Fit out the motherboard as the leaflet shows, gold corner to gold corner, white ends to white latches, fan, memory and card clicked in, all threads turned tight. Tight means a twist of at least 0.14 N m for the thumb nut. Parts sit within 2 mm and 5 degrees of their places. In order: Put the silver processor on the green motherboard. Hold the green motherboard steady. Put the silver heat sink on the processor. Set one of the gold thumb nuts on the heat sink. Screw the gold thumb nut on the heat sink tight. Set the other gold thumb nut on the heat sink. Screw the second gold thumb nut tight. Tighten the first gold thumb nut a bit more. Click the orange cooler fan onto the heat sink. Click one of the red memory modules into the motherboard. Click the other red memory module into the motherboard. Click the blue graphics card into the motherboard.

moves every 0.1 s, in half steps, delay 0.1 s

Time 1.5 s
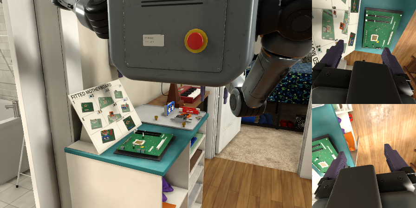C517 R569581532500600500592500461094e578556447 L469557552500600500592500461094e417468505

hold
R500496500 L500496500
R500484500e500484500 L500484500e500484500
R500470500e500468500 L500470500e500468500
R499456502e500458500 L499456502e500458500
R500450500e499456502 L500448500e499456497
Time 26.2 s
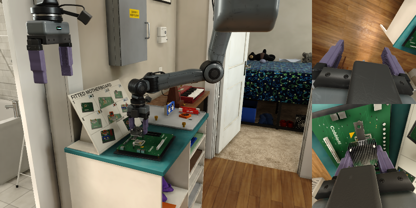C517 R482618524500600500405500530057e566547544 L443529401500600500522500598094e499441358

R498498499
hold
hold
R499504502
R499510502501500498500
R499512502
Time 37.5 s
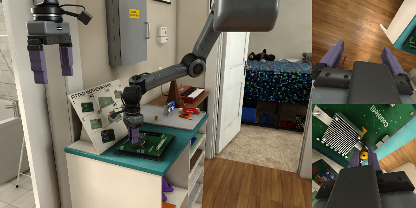C517 R477622510500600500545500411021e549541548 L443529401500600500522500598094e499441358

R500504500500612500500
R500504500498614499500
R500504500498616499500
R500504500500616500500
R500504500500616500500
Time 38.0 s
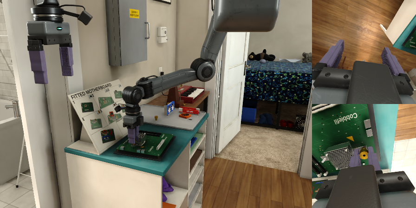C517 R477622510500600500452500412021e557545542 L444529401500600500522500598094e499441358

R500504500498614499500
R500504500498616499500
R498504499500616500500
R498504499500616500500
R498504499499616502500e503498465
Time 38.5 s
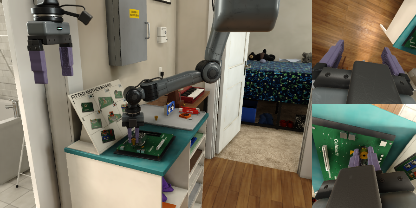C517 R477622510500600500401500513021e561546534 L444529401500600500522500598094e499441358

R498504499499614502500
R498504499498614499500
R498504499498616499500e494496475
R500504500500616500500e498498487
R499504502499614502500e499498496
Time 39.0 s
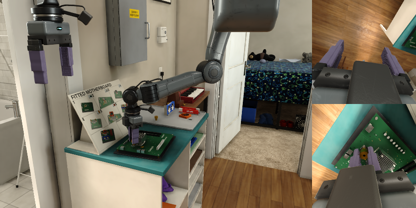C517 R477622510500600500466500594021e561545527 L443529401500600500522500598094e499441358

R499504502500616500500e498500499
R499504502500616500500e498500499
R499504502500616500500e499500502
R499504502502616501500e498500499
R499504502502614501500e498500499
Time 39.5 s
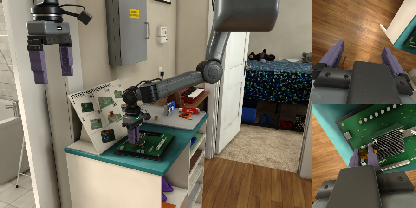C517 R477622510500600500559500581021e561545527 L443529401500600500522500598094e499441358

R499504502500616500500e500500500
R499504502500616500500e501500498
R499504502500616500500e500500500
R499504502500616500500e500500500
R499504502500614500500e501500498
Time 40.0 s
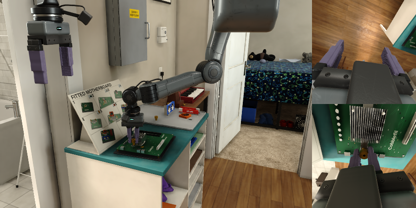C517 R477622510501600500599499485021e560545527 L443529401500600500522500598094e499441358

R500504500500614500500e502500501
R500504500500616500500e501500498
R500504500500612500500e501500498
R500504500500596500500e502500501
R500504500500574500500
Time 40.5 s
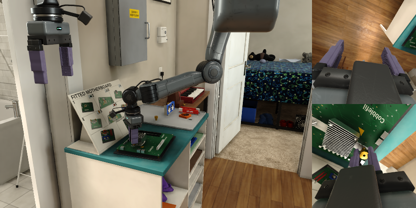C517 R477622510500600500525499403021e561545527 L443529401500600500522500598094e499441358

R500504500500542500500
Re502500501
hold
hold
R500504500500502500510
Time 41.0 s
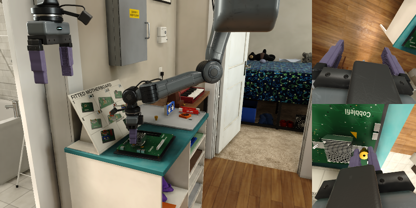C517 R477622510500600500499500400021e561545527 L443529401500600500522500598094e499441358

R500504500500502500507
R500504500500500500500
hold
R500500500500494500500
R500500500500470500500
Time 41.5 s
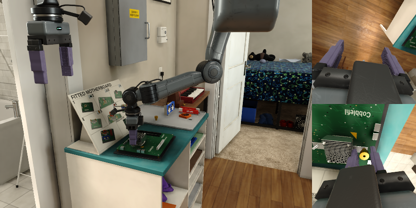C517 R477623510500600500499500400030e560545526 L443529401500600500522500598094e499441358

R500500500500442500500e503502503
R500498500500416500500
R499498497500396500500
R499500502500388500500
R501502503500388500500
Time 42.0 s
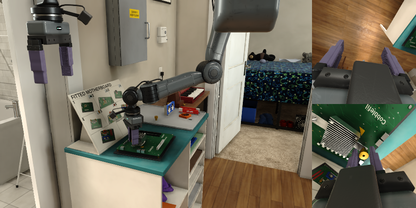C517 R477623510500600500558500418028e561545530 L443529401500600500522500598094e499441358

R500500500498388499500
R500500500498388499500
R500500500500388500500
R500500500500388500500
R500500500498386499500e481494525
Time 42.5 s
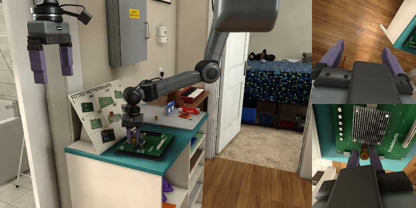C517 R477623510500600501599500513028e560546537 L443529401500600500522500598094e499441358

R500500500498388499500
R500500500500388500500
R500500500500388500500
R500500500499388497500
R500500500499388497500e453482529
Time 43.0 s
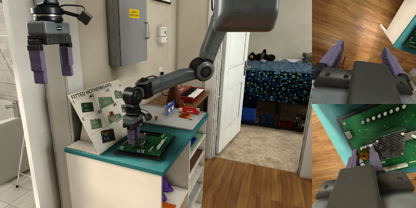C517 R477623510499600501534500594028e554544544 L443529401500600500522500598094e499441358

R499500497500388500500
R499500502500388500500
R500500500501388498500
R500500500501388498500
R500500500500388500500
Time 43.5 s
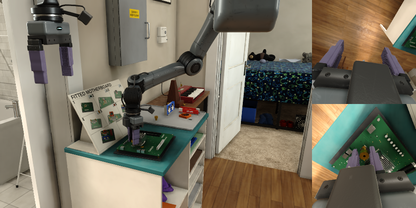C517 R477623510499600501425499566028e539536554 L443529401500600500522500598094e499441358

R500500500498386499500
R500500500499388497500
R498500499500388500500
R501500498500388500500
R502500501500388500500
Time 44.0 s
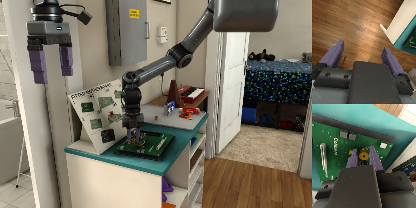C517 R477623510499600500407499463028e528528559 L443529401500600500522500598094e499441358

R500498500500386500500
R500498500500386500500
R500500500500388500500
R500500500500388500500
R498500499498386499500
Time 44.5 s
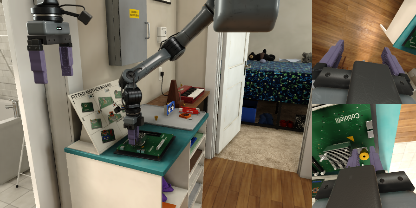C517 R477623511500600500489500401028e520520561 L443529401500600500522500598094e499441358

R500500500500390500500
R500500500500406500500
R501500498500428500500
R500498500500460500500
hold
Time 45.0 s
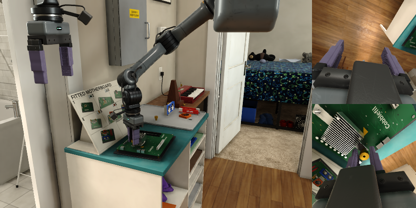C517 R477623510500600500566500425028e515514560 L443529401500600500522500598094e499441358

hold
hold
R500500500500500500495
hold
hold
hold
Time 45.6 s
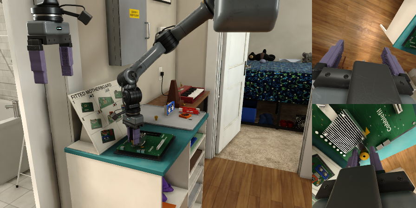C517 R477623511500600500570500429023e514513561 L443529401500600500522500598094e499441358

R501500498500500500495
hold
R500500500500506500500
R501500498500530500500
R501500498500556500495
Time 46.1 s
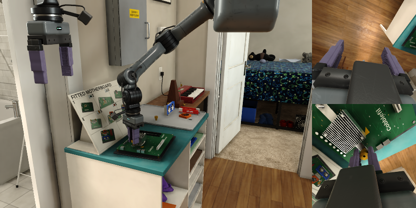C517 R477623511500600500563500422021e515514561 L443529401500600500522500598094e499441358

R499500497500584500500
R499500497500604500500
R499500497498610499500
R499502497498612499500
R498502499500612500500
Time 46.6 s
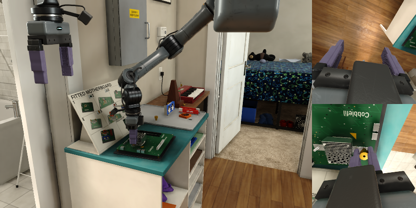C517 R477623510500600500474500404021e522522561 L443529401500600500522500598094e499441358

R498502499500614500500
R498502499500614500500
R498502499500612500500
R498502499500612500500
R498502499500612500500
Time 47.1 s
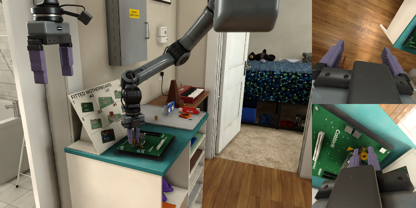C517 R477623510500600500406500467021e528528559 L443529401500600500522500598094e499441358

R500502500500612500500
R500502500499614502500
R500502500499614502500
R500502500500612500500
R500502500500612500500
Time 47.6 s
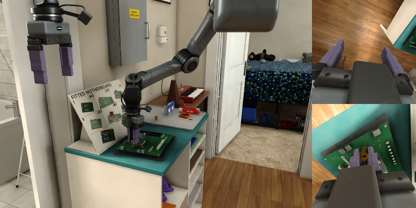C517 R477623510499600500434499575021e541537553 L443529401500600500522500598094e499441358

R500502500500612500500
R500502500498612499500
R500502500498612499500
R500502500500614500500
R500502500500614500500
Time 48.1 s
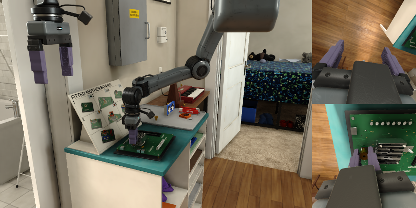C517 R477623510500600501535499594021e553543545 L443529401500600500522500598094e499441358

R501502498500612500500
R501502498498612499500
R501502498498612499500
R501502498500612500500
R501502498500612500500
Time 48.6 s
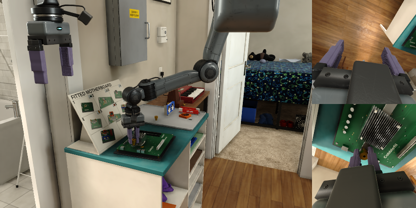C517 R477623511501600500597499525020e559545538 L443529401500600500522500598094e499441358

R499502497500612500500
R498502499500614500500
R498502499500614500505e501498477
R498502499500612500500
R498502499500608500500
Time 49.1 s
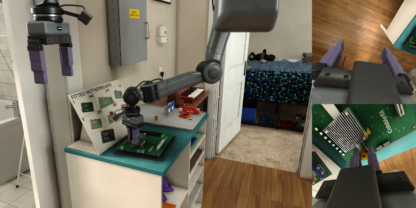C517 R477623510501600500560499420020e561545530 L444529401500600500522500598094e499441358

R498502499500594500500
R498502499500572500500e499498489
R498502499500540500500
hold
hold
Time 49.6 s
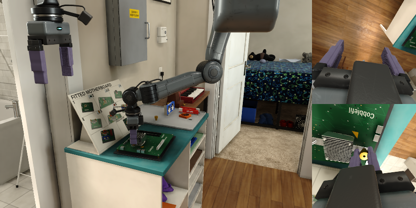C517 R477623510501600499509499400020e561545527 L443529401500600500522500598094e499441358

R498502499502500501510
R498502499502500501508
hold
hold
hold
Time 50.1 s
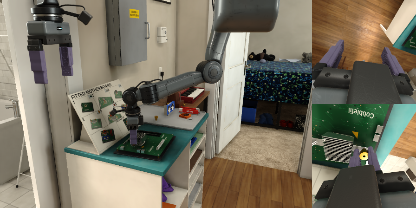C517 R477623510501600500508500400028e560545527 L443529401500600500522500598094e499441358

hold
R500500500500494500500
R500500500500470500500
R499500502500442500500
R499500502499416502500
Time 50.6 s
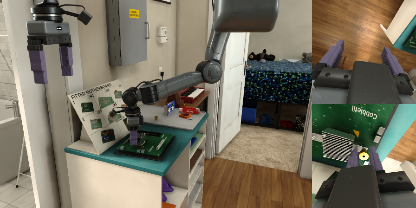C517 R477623510501600500525500403028e560545527 L443529401500600500522500598094e499441358

R500498500497396501500
R502500501498388499500
R500500500500388500500
R498500499500388500500
R500500500500386500500
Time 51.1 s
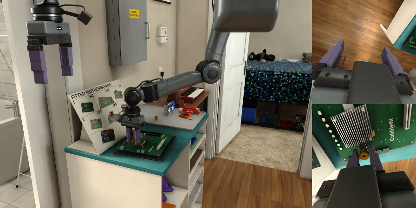C517 R477623510500600500595500470028e561546534 L443529401500600500522500598094e499441358

R500500500500388500500
R500500500500388500500
R498500499498388499500e475492525
R500500500499388497500
R499500502501388498500
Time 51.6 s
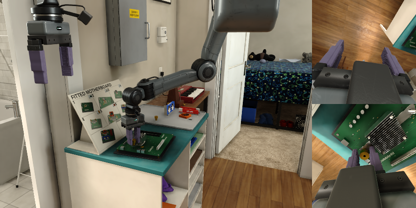C517 R477623510500600501571500570028e557545541 L443529401500600500522500598094e499441358

R501500498500388500500
R500500500498388499500
R500500500498388499500e452478531
R498500499500388500500
R499500502501386498500
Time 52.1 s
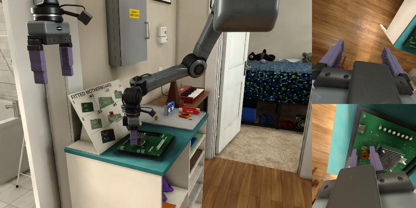C517 R477623510499600500460499592028e544539551 L443529401500600500522500598094e499441358

R500500500501388498500
R500500500500388500500
R500500500500388500500
R500500500500388500500
R500500500500388500500
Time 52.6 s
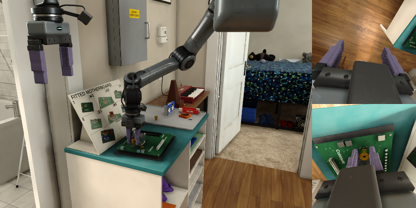C517 R477623510499600500400499507028e533531558 L443529401500600500522500598094e499441358

R501500498501386498500
R501498498501386498500
R498498499498388499500
R499500502498388499500
R500500500500386500500
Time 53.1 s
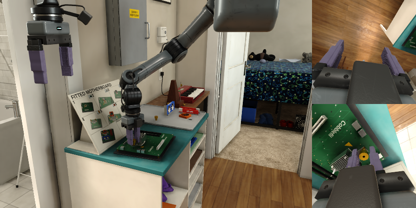C517 R477623511500600500447500415028e523523561 L443529401500600500522500598094e499441358

R501500498500386500500
R500500500500388500500
R500498500500388500500
R501498498500390500500
R501500498500406500500
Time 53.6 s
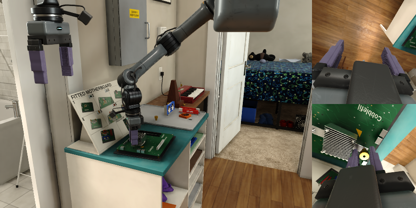C517 R477623510500600500541500409028e517516560 L443529401500600500522500598094e499441358

R500500500498428499500
R499500502498460499500
R499500502500488500500
hold
R501500498500500500500
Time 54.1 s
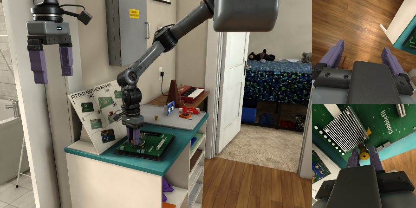C517 R477623510500600500577500436028e513512560 L443529401500600500522500598094e499441358

hold
R500500500500500500495
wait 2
R500500500500500500495
R500500500500500500495
R500500500500500500495
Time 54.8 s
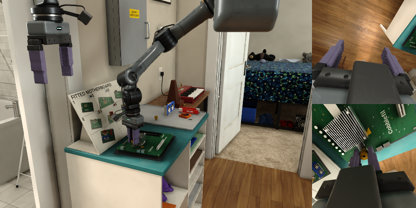C517 R477623510500600500577500436020e513512560 L443529401500600500522500598094e499441358

hold
hold
R500500500500506500500
R500500500500530500500
R500500500500558500500
R500500500500584500500
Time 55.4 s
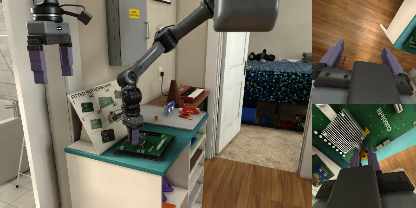C517 R477623510500600500565500424020e514513560 L443529401500600500522500598094e499441358

R501500498500604500500
R501500498500612500500
R501500498501614498500
R501500498501614498500
R501500498500614500500
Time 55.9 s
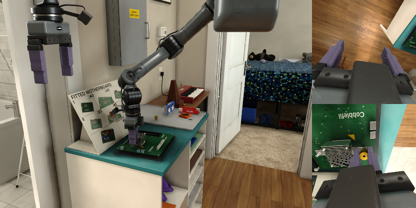C517 R477623510500600500470500405020e520520561 L443529401500600500522500598094e499441358

R501500498500612500500
R501500498500612500500
R501500498500612500500
R501500498498614499500
R501500498498614499500
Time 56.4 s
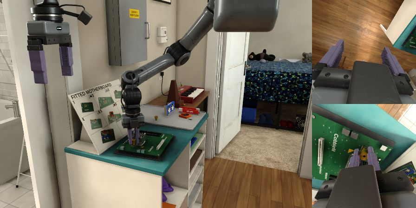C517 R477623511500600500402500482020e529528559 L443529401500600500522500598094e499441358

R499500497500612500500
R499500497500612500500
R499500497500614500500
R499500497500614500500
R499500497500614500500
